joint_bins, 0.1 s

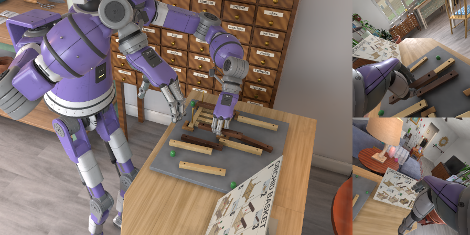R joints 111 51 -60 103 -106 100 -134, 491 -219 434, 0 0 -100, 100 0 0, 96, tips 15 -12 123, 21 106 124, 4 106 125, -13 107 122. L joints 74 50 -71 95 93 -56 -38, 472 137 105, 1 0 -100, -29 96 0, 13, tips 15 -31 124, 24 -59 125, 7 -60 125, -10 -41 59. Torso joints 515. Base. Camera 903 -742 927, -45 64 -63, 81 59 3

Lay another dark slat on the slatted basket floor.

128 128 128 128 128 128 128 255 128 128 128 128 128 128 128 128 128 128 128 128 126 145 132 146 133 127 128 0 128 128 128 128 128 128 128 128 128 128 128 128 128 128 128 128
